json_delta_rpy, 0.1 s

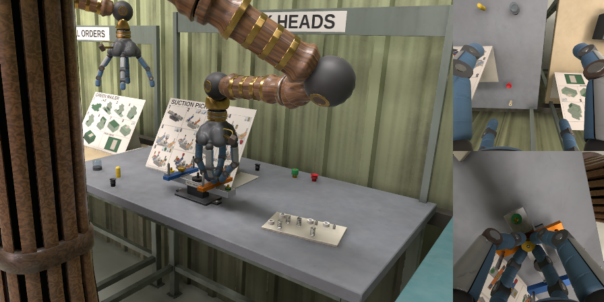R 417 -155 90, 0 0 -100, -33 95 0, 19, tips 0 -19 178, 18 -2 179, 3 19 179, -20 4 179. L 566 470 319, 0 0 -100, -73 68 0, 195, tips 0 110 179, 110 0 179, 0 -109 179, -110 0 179. Base. Camera -523 -940 507, 76 60 -26, 63 -78 3

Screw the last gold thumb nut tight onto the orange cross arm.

{"right": {"position": {"x": 0.1, "y": 0.7, "z": 1.3}, "grip": 0.03, "thumb": {"thumb_x": 0.0, "thumb_y": -6.1, "thumb_z": 4.1}, "index": {"index_x": 11.1, "index_y": -5.3, "index_z": 6.1}, "middle": {"middle_x": 4.9, "middle_y": 11.1, "middle_z": 6.1}, "ring": {"ring_x": -10.4, "ring_y": 5.2, "ring_z": 6.4}}}
